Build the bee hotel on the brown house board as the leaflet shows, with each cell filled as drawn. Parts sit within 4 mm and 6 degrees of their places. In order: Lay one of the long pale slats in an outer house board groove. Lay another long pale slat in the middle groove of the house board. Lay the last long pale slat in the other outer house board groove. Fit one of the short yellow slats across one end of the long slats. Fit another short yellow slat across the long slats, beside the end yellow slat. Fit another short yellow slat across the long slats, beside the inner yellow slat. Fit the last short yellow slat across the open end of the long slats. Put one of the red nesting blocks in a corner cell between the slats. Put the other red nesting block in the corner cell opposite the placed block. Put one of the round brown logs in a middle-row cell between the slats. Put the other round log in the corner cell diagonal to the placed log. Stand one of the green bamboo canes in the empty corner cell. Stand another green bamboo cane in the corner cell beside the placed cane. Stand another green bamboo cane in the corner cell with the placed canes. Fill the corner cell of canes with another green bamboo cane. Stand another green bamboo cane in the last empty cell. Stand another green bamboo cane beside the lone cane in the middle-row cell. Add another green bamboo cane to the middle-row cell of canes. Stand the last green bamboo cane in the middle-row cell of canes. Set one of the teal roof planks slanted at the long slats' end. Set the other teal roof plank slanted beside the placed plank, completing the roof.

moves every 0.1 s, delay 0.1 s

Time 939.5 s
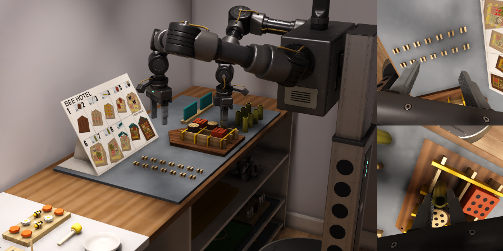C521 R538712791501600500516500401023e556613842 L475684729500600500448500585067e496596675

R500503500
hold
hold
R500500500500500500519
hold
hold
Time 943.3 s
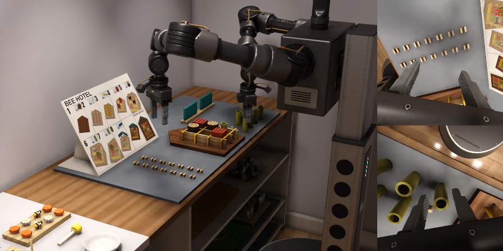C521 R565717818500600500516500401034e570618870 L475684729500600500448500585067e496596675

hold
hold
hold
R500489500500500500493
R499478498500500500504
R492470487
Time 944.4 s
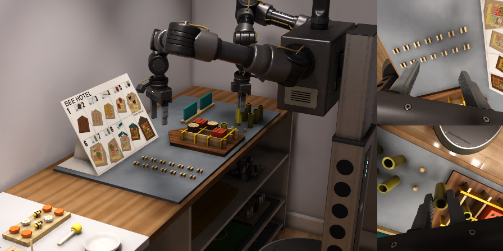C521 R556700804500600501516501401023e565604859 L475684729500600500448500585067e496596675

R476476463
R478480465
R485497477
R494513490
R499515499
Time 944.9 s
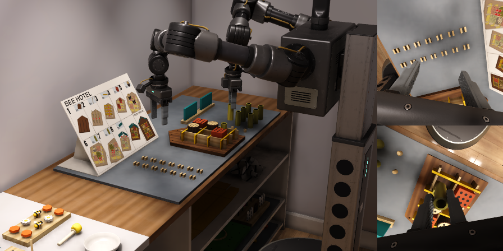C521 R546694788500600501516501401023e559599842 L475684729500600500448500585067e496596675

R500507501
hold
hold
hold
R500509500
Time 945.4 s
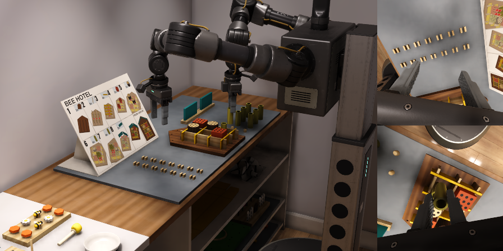C521 R546695788500600500516500401023e559600842 L475684729500600500448500585067e496596675

R499517501
R499520500
R498518500e496513496
R499518500e497510498
R500519501
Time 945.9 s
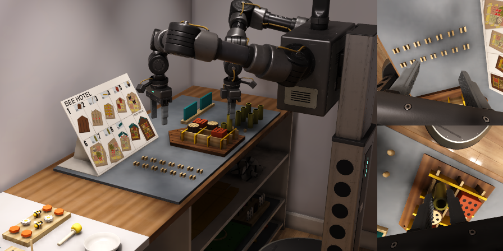C521 R545703788500600500516500401023e557606841 L475684729500600500448500585067e496596675

R501522501
R502523501
R502517501
R501509500
hold
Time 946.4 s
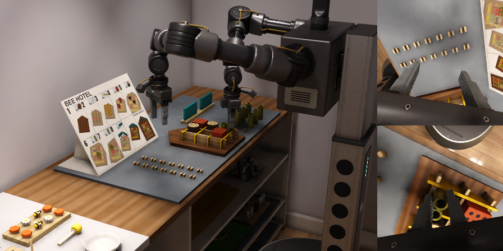C521 R546713789500600500516500401023e555614841 L475684729500600500448500585067e496596675

hold
hold
hold
R500500500500500500519
hold
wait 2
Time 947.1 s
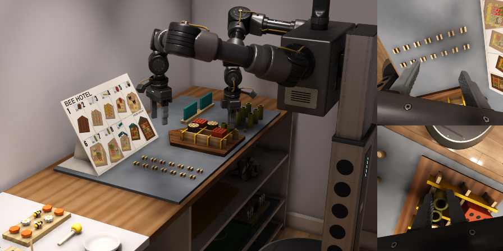C521 R546713789500600501516501401030e555614840 L475684729500600500448500585067e496596675

hold
hold
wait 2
R500489500
R500478502500499500500
R503468512500496500500
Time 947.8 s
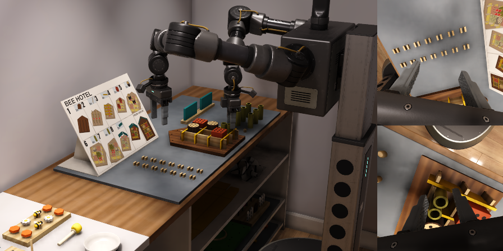C521 R545711789500600500516500401042e555613841 L475684729500600500448500585067e496596675

R506468524500491500500
R509480536500487500500e518477535
R511495544500483499500
R511504548500482499500
R511507549500482500500 L500500500
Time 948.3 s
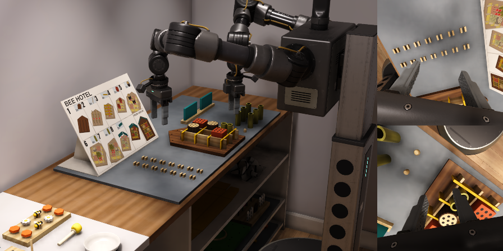C521 R549701804500600500535500406042e562603853 L475684729500600500448500585067e496596675

R511508549500482500500
R512508548500482500500
R512507547500482500500e528501536
R511507546500482500500
R509505539501485500500
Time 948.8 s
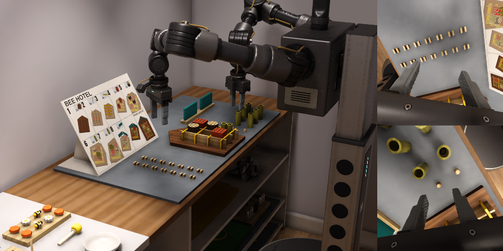C521 R555705828500600500562500422042e575604874 L475684729500600500448500585067e496596675

R507505530501488500500
R504502516
hold
R500500500500500500500
hold
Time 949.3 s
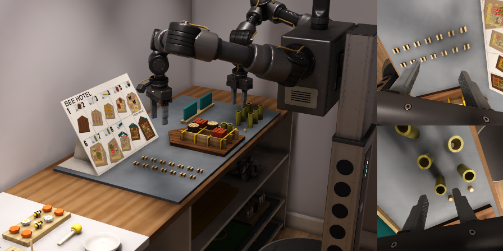C521 R557706838500600500572500431042e584605882 L475684729500600500448500585067e496596675

R500500500
R500505500
R500515499
R500524499
R500527500
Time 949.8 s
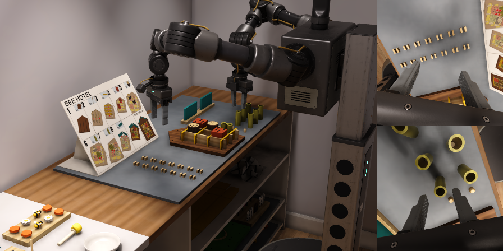C521 R557710837500600500572500431042e583607883 L475684729500600500448500585067e496596675

R500521500
R500511500
hold
hold
hold
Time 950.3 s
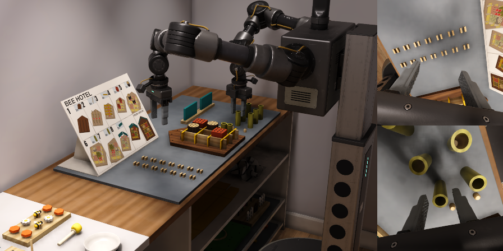C521 R557717838500600500572500431042e581614882 L475684729500600500448500585067e496596675

R500499500500500500476
hold
hold
R501500500
hold
hold
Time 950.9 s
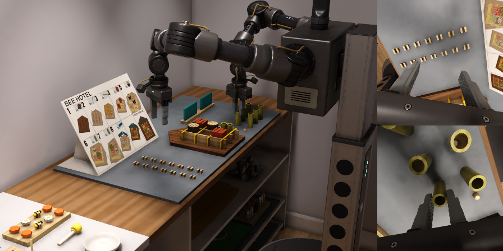C521 R557717837500600500572500431023e582614882 L475684729500600500448500585067e496596675

hold
R500500500500500500494
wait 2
R500487499e500486497
R499474496500499500500
R494466482500497500500
R490466465500495500500
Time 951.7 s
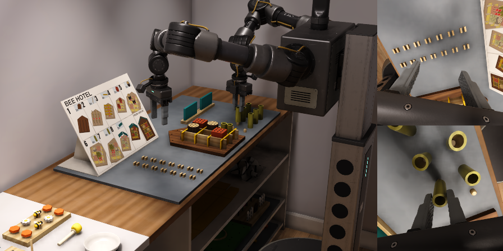C521 R557711837500600500573500432023e582610882 L475684729500600500448500585067e496596675

R486472452500494500500
R484479446500493499500
R483482444500493500500e470485452
R484482443500492500500e473483451
R484482443500492500500
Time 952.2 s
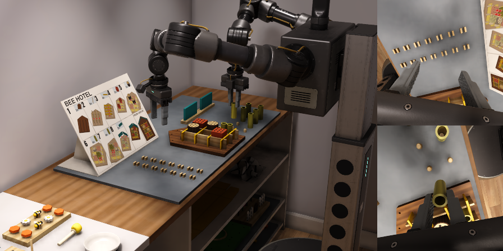C521 R549698812500600500580500440023e570600864 L475684729500600500448500585067e496596675

R484482443500492500500
R483483444500493500500
R484486447499493500500
R489501463499495500500
R495516481e492509482
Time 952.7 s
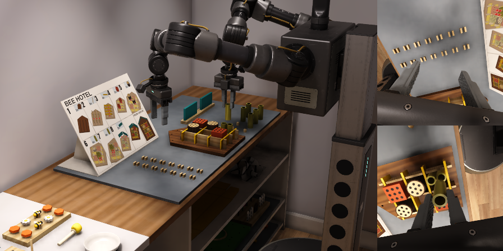C521 R541691785500600500587500451023e559595839 L475684729500600500448500585067e496596675

R499517495e495509493
Re498504498
hold
hold
hold
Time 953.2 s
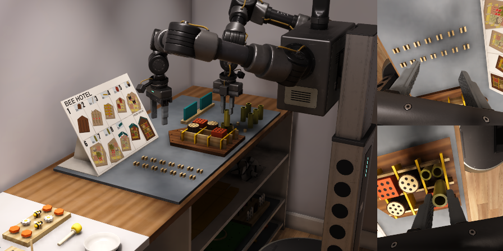C521 R541695782500600500588500452023e557598834 L475684729500600500448500585067e496596675

R500508502
R500517503
R500521503
R500519502
R501518501
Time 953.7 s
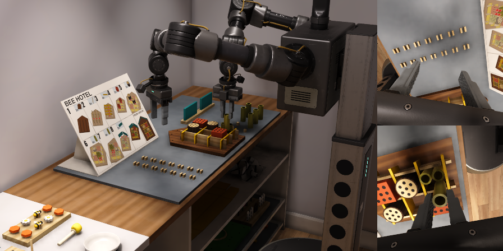C521 R541702783500600500588500452023e556602834 L475684729500600500448500585067e496596675

R501518499
R501521499
R501522499
R501517499
R500510500
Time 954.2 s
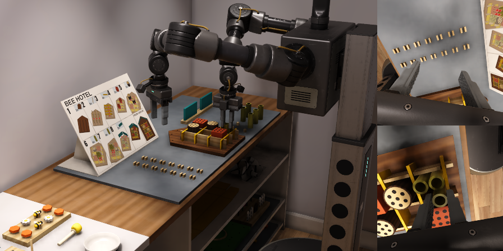C521 R541712783500600500588500452023e554610834 L475684729500600500448500585067e496596675

hold
hold
hold
R500500500500499500519
hold
hold
